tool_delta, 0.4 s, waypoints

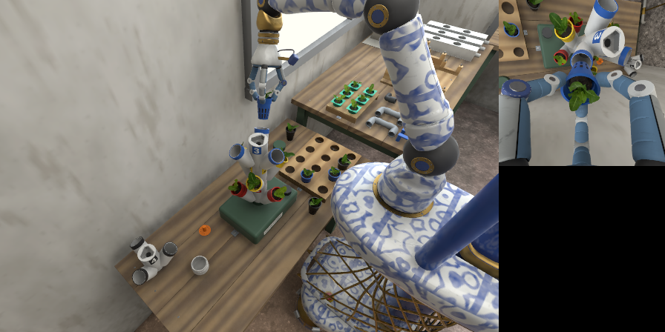R 30 523 707, -8 90 -43, -94 -21 -27, 40, tips 0 -29 146, 23 14 146, -25 14 146. Base. Camera 980, -2 77 64, 100 3 0

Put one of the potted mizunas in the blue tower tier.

R500501504499501499485t500508497i492493496m509494497 B500500500
